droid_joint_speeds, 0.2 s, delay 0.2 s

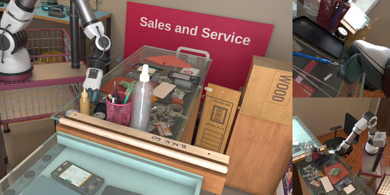R joints -58 28 -16 121 -54 36 123, 707 175 897, 0 0 -100, 84 -54 0, 0, tips 18 38 106, 19 51 107, 6 43 73, -10 40 65. Camera 1604 -86 1441, -77 42 -48, 43 90 10

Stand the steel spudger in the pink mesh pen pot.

[-0.01, -0.03, -0.03, 0.07, -0.04, -0.03, 0.04, 1.00, 0.000, 0.000, 0.000, 0.000, 0.000, 0.000, 0.000, 0.000, -0.006, 0.000, 0.000, -0.006]
